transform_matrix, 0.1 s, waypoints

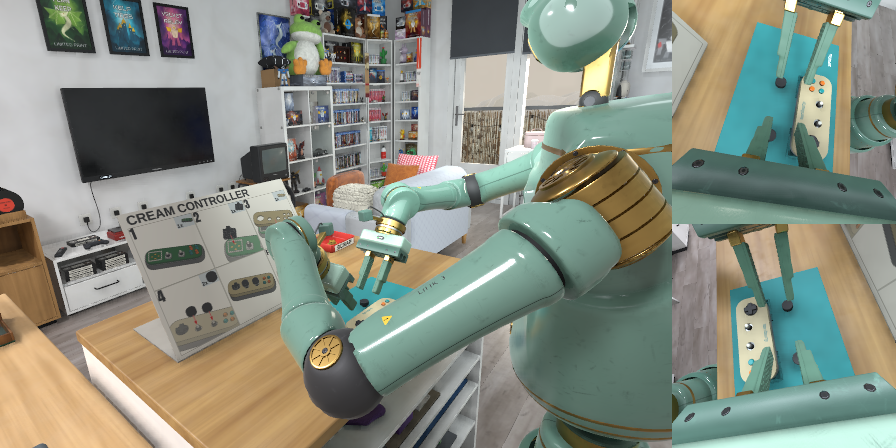R 447 -8 925, 12 61 -78, 98 -19 0, 32. L 466 79 927, -13 -59 -79, -98 20 2, 32. Base. Camera 111 721 1317, 47 -83 -29, -88 -48 -4
right matrix: 0.153 0.981 0.117 0.447 0.769 -0.193 0.610 -0.008 0.621 -0.003 -0.784 0.925; gripper: 0.032
left matrix: -0.146 -0.980 -0.132 0.466 -0.780 0.196 -0.595 0.079 0.609 0.016 -0.793 0.927; gripper: 0.032
base: 0.000 0.000 0.000

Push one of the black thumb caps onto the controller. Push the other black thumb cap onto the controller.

right matrix: 0.153 0.981 0.120 0.462 0.770 -0.194 0.608 -0.019 0.620 0.000 -0.785 0.910
left matrix: -0.143 -0.983 -0.119 0.484 -0.781 0.186 -0.596 0.086 0.608 0.008 -0.794 0.911
